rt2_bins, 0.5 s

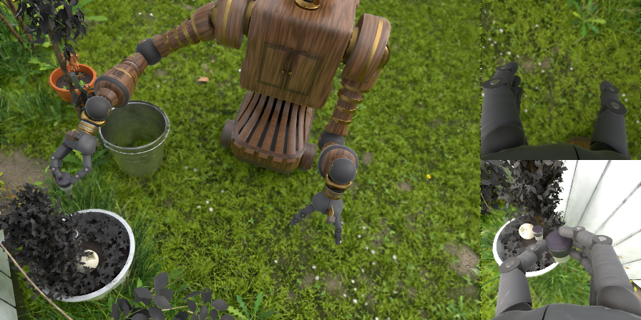R 655 -561 418, 87 -10 -49, 0 -98 20, 37, tips 0 -31 144, 23 7 142, 0 24 147, -23 21 147. L 537 236 360, 34 0 -94, 0 -100 0, 126, tips 0 76 145, 23 -74 147, 0 -74 147, -23 -74 147. Camera 1094 20 1316, -61 -8 -79, -27 95 12

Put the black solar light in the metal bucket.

0 85 126 114 71 160 142 209 128 121 131 128 132 129 128 131 129 128 131 130 130 127 128 128 128 128 0 128 128 128 128 128 128 128 128 128 128 128 128
